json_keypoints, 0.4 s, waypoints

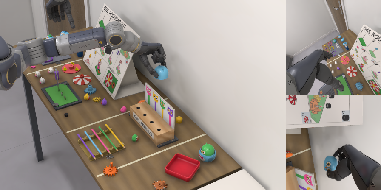R 664 -323 167, 14 -61 -78, 97 23 0, 32, tips 15 15 124, 15 77 125, 6 45 63, -10 42 56, -22 41 51. L 531 57 282, 10 -16 -98, -23 -96 13, 96, tips 15 12 123, 21 -106 124, 4 -106 125, -13 -107 122, -28 -104 102. Camera -420 -1349 1093, 57 59 -57, 72 -70 -1
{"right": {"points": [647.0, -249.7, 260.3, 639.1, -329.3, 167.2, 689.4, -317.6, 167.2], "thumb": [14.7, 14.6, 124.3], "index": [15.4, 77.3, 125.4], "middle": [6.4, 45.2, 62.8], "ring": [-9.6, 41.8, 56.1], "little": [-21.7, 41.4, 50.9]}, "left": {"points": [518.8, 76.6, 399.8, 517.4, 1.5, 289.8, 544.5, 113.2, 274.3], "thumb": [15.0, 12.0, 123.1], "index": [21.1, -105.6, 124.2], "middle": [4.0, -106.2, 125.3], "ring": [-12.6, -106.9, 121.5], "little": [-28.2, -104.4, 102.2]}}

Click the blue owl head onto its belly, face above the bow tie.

{"right": {"points": [622.0, -336.1, 266.9, 621.3, -414.0, 173.8, 657.0, -405.7, 173.9], "thumb": [16.4, 38.3, 119.5], "index": [17.3, 53.6, 119.5], "middle": [6.4, 44.9, 63.1], "ring": [-10.6, 43.7, 55.2], "little": [-21.1, 40.7, 51.3]}, "left": {"points": [518.9, 76.0, 400.3, 517.5, 1.0, 290.2, 544.7, 112.7, 274.8]}}
